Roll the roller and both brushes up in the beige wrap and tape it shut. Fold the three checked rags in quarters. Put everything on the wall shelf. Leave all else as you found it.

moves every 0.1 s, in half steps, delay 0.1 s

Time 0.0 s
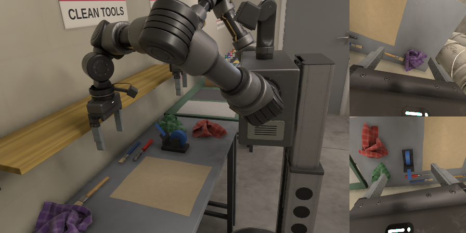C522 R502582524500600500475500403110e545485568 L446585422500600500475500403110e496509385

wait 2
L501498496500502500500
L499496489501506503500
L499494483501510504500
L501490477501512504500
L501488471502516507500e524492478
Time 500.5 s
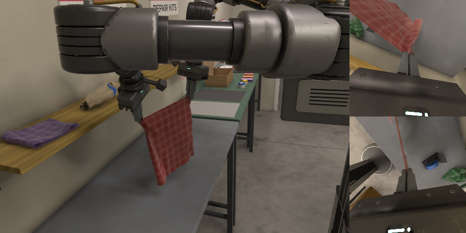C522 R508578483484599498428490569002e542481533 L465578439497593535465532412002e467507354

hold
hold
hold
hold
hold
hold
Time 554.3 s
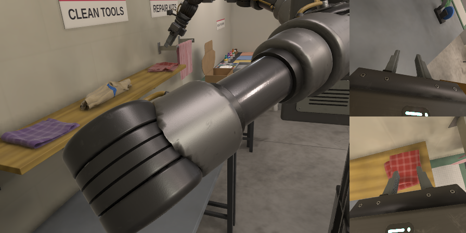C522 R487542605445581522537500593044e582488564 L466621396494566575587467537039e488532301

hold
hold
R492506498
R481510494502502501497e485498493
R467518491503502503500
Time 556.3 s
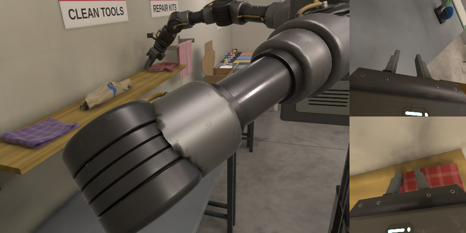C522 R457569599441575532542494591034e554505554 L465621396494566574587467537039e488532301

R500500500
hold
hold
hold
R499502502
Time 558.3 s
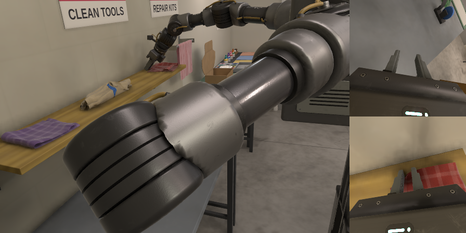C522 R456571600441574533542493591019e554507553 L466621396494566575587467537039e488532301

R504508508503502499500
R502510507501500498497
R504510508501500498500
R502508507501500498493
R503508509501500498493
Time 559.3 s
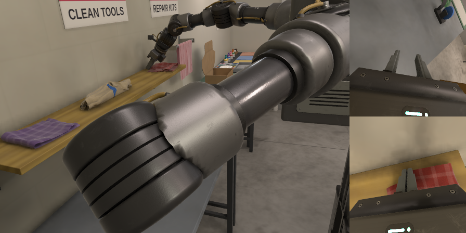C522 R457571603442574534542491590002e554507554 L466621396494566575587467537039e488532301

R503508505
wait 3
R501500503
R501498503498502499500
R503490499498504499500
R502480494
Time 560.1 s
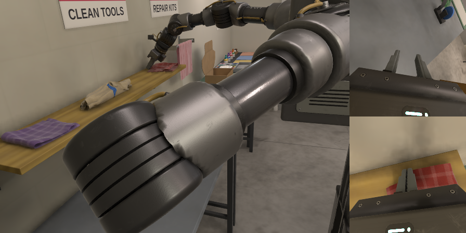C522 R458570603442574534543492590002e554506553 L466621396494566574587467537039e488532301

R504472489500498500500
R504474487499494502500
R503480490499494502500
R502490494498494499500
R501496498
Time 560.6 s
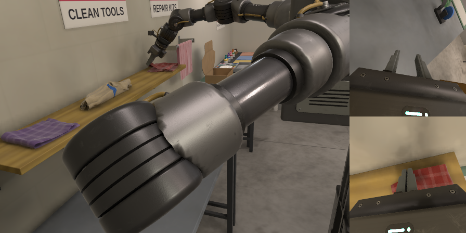C522 R458565600441574532540492591002e556503555 L466621396494566575587467537039e488532301

R500498500
hold
hold
hold
hold
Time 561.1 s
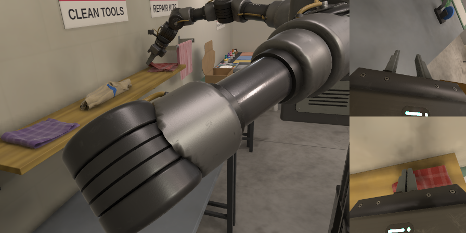C522 R458564600441575531539492592002e556502555 L466621396494566575587467537039e488532301

R501500498
R502500492502498501500
R502498486502496501500
R504498482502494501500
R504500480502494501500
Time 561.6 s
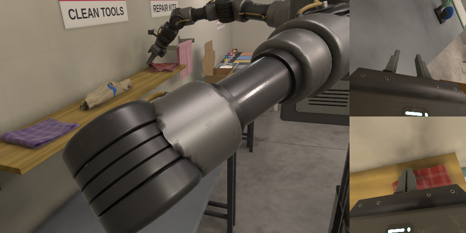C522 R459564598440574531537491592002e559501556 L465621396494566574587467537039e488532301

R506502483502494501500
R503506484500492500500
R501512484500492500500
R502516486502494501500
R504516489502494501500
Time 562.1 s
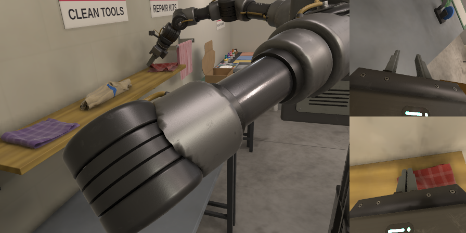C522 R460566594438573528532490594002e562502559 L466621396494566574587467537039e488532301

R502512492
R501508496
hold
hold
hold
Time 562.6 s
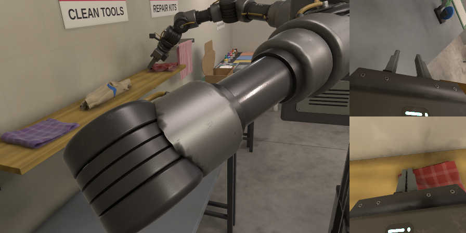C522 R460568592438573527530490595002e563503559 L466621396494566574587467537039e488532301

R498498493501500498522
R497498489
R496498486
R497498489
R499498491
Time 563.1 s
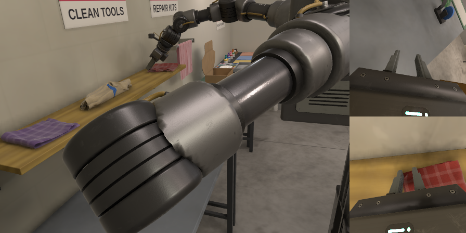C522 R459568590438574528530489595024e562502559 L466621396494566574587467537039e488532301

R500498494
R500498494
R498496493
R496488492500498500503
R497478491501496498506
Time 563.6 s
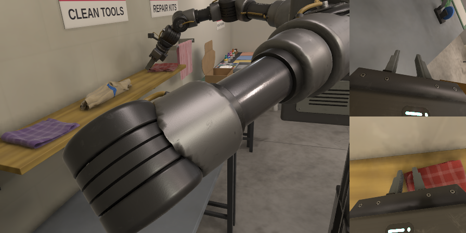C522 R459567588438574527529489595024e562501558 L466621396494566574587467537039e488532301

R499466489504490495500
R504456489509484490500
R511462493513476487500
R516470495514472483503
R520476496514470482500
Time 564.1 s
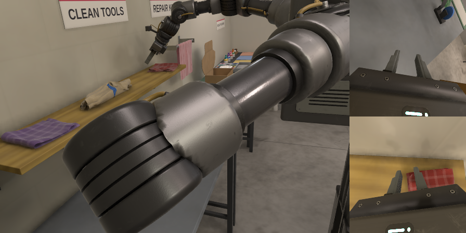C522 R461557586441577523511479597033e562494557 L466621396494566575587467537039e488532301

R520478496512470483500
R521480499512472483500
R521480499514472483503
R521482499514472483500
R521484499514470483500e497490495
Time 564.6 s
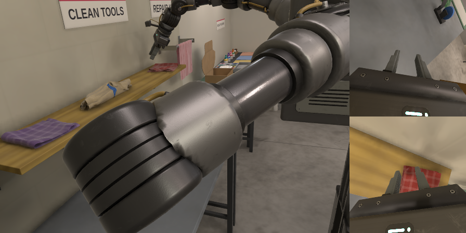C522 R466552585448583518480467592036e562486554 L466621396494566574587467537039e488532301

R523488501514470483500e499496497
R525494502514470482500e493498496
R522496503514472482500
R522500503514472483503
R522500503514470483500e496496494
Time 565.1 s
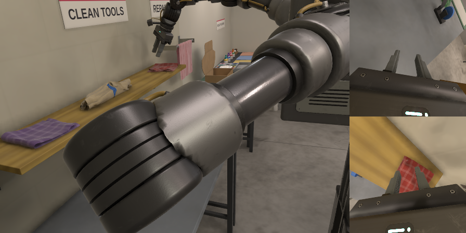C522 R472550586457588517451461578036e562485553 L466621396494566574587467537039e488532301

R524502504514470483500e493500496
R523504506514472483500e494496494
R525502508514472483500
R523502506514472483500
R523502506514470483500
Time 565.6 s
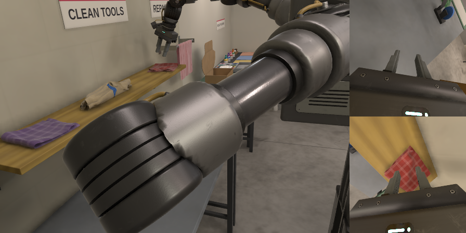C522 R479551587466592518426462555039e561483552 L466621396494566574587467537039e488532301

R523502506514470482500
R523500506514472483500
R518500504511480487500
R511502504507486492500
R506502502
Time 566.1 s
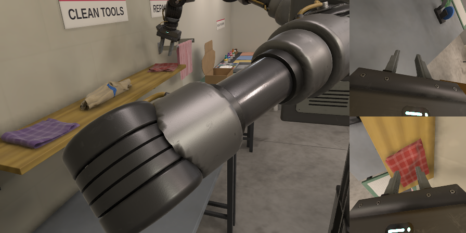C522 R484551588473594521411467533039e560480550 L466621396494566575587467537039e488532301

R504500501501498498500
hold
hold
R511500493500502500500
R526500485
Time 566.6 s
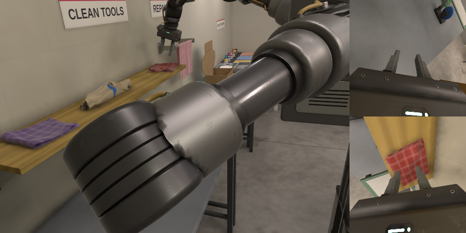C522 R485551588474594521411468532039e561480550 L465621396494566574587467537039e488532301

R547498478503504499500e551490529
R562498472504506499500
R569500468504506499500
R570504466503506497500
R564516466503508497500
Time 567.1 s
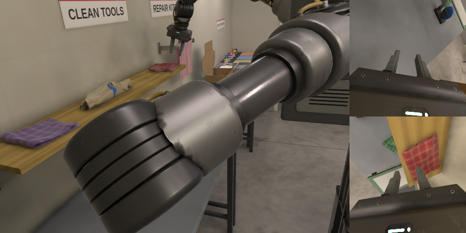C522 R501551581476593526412468535039e577477558 L466621396494566574587467537039e488532301

R557530468503508497500
R549546472504506495500
R541556478504506495500
R535564482504508495500
R529568482504506495500
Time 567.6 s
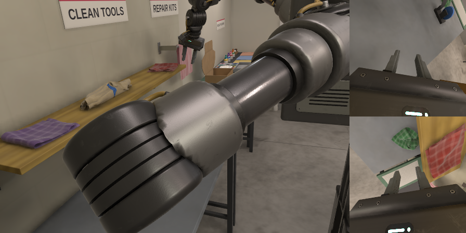C522 R513564574481593532414469540039e583482563 L466621396494566574587467537039e488532301

R522570484504506495500e482524503
R514572488504506495500
R505574491502504494500e473546506
R500574494502502494500e471552505
R499574497501502496500e468548500
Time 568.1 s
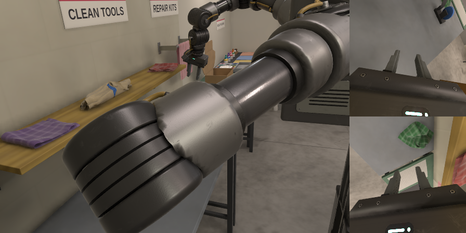C522 R517584571487593535414472543039e576492564 L465621396494566575587467537039e488532301

R496574499501502496500e467548498
R494574498504504495500e467558498
R492574498504504495500e470562496
R492574499501502496500e467554491
R491574503501502496500e464546486
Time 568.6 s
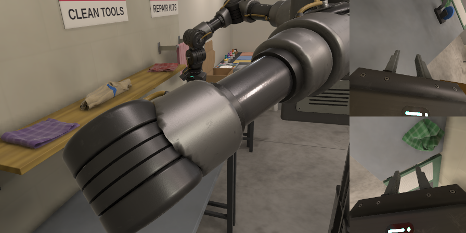C522 R515604570493593537414475545039e567507562 L466621396494566574587467537039e488532301

R488572505502502494500e466560487
R485570508502502494500e471564486
R482572511502500494500
R482568511502500494500
R485550508501502496500
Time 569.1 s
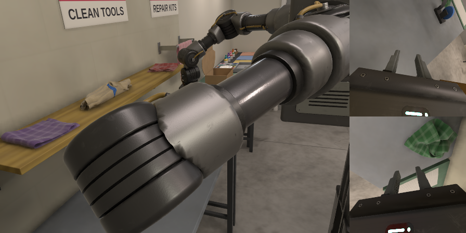C522 R511624573499592539413480546039e558522557 L466621396494566574587467537039e488532301

R492532504501500496500
R497516501
R500504500
hold
hold
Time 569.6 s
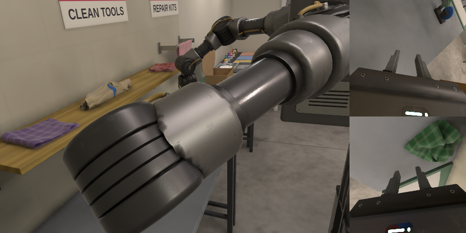C522 R509629573500592539413481546039e555525554 L466621396494566574587467537039e488532301

R497508503500498500500
R496518507501494498500
R492530510501488498500
R489538513501484496500
R489546515501482496500
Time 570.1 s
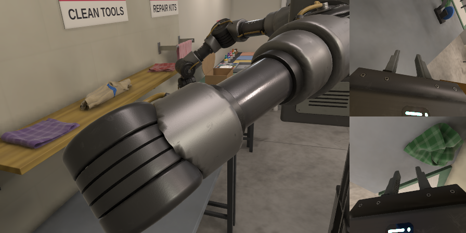C522 R508635575499592540409483539039e553530553 L466621396494566574587467537039e488532301

R489546515501482496500
R489546515502486494500
R487546513502490494497
R489546507502494494500
R490544505504498495500
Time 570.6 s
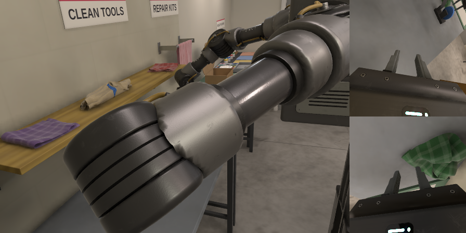C522 R505648579500591541405487528036e548541545 L466621396494566574587467537039e488532301

R492536504504502495500
R494524500
hold
R500502500
hold
